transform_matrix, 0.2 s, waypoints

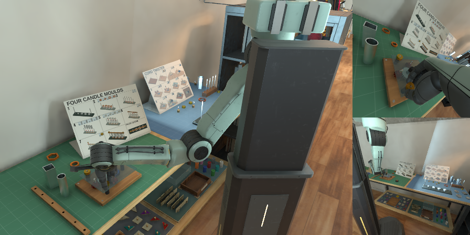R 13 589 75, 0 0 -100, 99 10 0, 17, tips 20 38 148, 31 74 150, 7 75 149, -13 51 68. Base. Camera -801 357 821, 88 -5 -47, -4 -100 3
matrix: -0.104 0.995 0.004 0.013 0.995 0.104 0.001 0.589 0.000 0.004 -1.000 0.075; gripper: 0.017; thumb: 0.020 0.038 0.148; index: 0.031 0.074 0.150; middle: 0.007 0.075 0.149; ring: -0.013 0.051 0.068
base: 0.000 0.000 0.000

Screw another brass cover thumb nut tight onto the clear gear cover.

matrix: -0.144 0.990 -0.001 0.013 0.990 0.144 -0.001 0.588 0.000 -0.001 -1.000 0.076; gripper: 0.018; index: 0.031 0.075 0.150; middle: 0.007 0.076 0.149; ring: -0.013 0.051 0.067
